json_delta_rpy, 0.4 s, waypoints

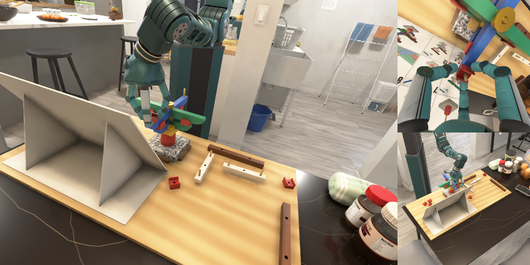R 306 -342 184, 7 7 -100, 75 66 9, 32, tips 0 -22 151, 22 13 151, -22 13 152. Base. Camera 765 -458 444, -72 43 -54, 44 89 12

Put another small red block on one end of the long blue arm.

{"arm": {"position": {"x": 6.0, "y": 7.9, "z": 42.2}, "rotation": {"roll": 0.1, "pitch": 0.1, "yaw": 3.5}, "grip": 0.28, "thumb": {"thumb_x": 0.0, "thumb_y": -7.1, "thumb_z": 1.2}, "index": {"index_x": 4.3, "index_y": 2.8, "index_z": 1.2}, "middle": {"middle_x": -2.0, "middle_y": 1.0, "middle_z": 0.0}}, "base": {"forward": -0.4, "left": 0.0, "turn_left": 0.0}}
